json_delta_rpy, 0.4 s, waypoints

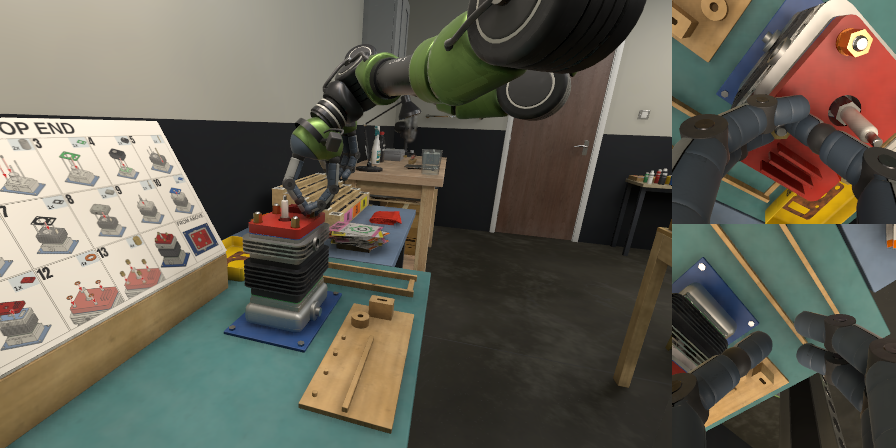R 539 -266 248, 0 0 -100, -43 -90 0, 15, tips 0 -16 145, 12 15 147, -12 15 146. L 512 -80 209, 2 13 -99, 77 63 10, 0, tips 0 9 143, 12 6 140, -12 -12 146. Base. Camera 252 468 354, 35 -90 -27, -93 -37 4

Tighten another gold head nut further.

{"right": {"position": {"x": -0.3, "y": -0.3, "z": 0.2}, "thumb": {"thumb_x": 0.0, "thumb_y": 0.7, "thumb_z": 0.2}, "index": {"index_x": 0.0, "index_y": -0.1, "index_z": -0.2}, "middle": {"middle_x": 0.0, "middle_y": 0.1, "middle_z": 0.0}}, "left": {"position": {"x": 0.9, "y": -1.0, "z": 1.3}, "rotation": {"roll": -1.1, "pitch": 2.0, "yaw": -17.8}, "thumb": {"thumb_x": 0.0, "thumb_y": -33.0, "thumb_z": -23.9}, "index": {"index_x": 0.0, "index_y": 15.3, "index_z": -10.8}, "middle": {"middle_x": 0.0, "middle_y": 32.9, "middle_z": -18.5}}}
